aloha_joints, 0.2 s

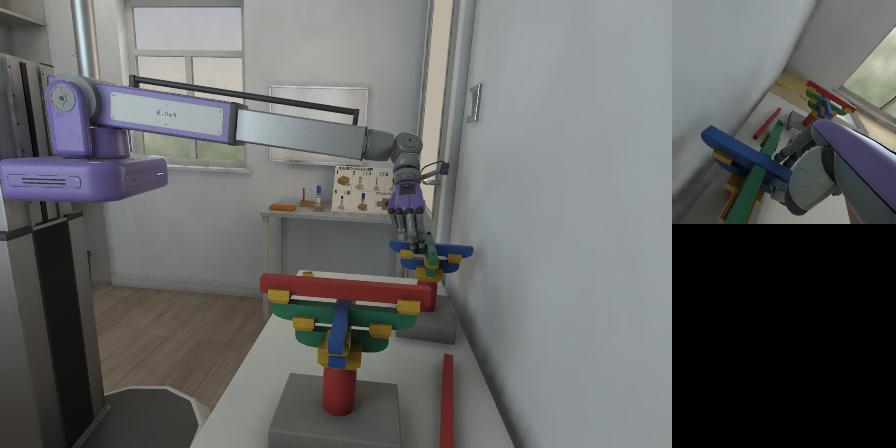R joints 4 84 275 -39 -85 109, 813 -179 935, 15 -6 -99, -29 -96 2, 20, tips 14 29 122, 24 64 123, 6 65 123, -8 29 66, -17 31 57. Torso joints 711. Base. Camera 593 -934 1149, 5 97 -23, 100 -4 4
[0.074, 1.462, 0.275, -0.683, -1.492, 1.908, 0.22, 0.014, 0.029, 0.122, 0.024, 0.064, 0.123, 0.006, 0.065, 0.123, -0.008, 0.029, 0.066, -0.017, 0.031, 0.057, 0.711, 0.000, 0.000, 0.000]

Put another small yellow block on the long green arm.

[0.075, 1.462, 0.275, -0.683, -1.491, 1.908, 0.28, 0.014, 0.026, 0.122, 0.024, 0.067, 0.123, 0.006, 0.067, 0.123, -0.009, 0.030, 0.074, -0.017, 0.031, 0.064, 0.711, 0.000, 0.000, 0.000]
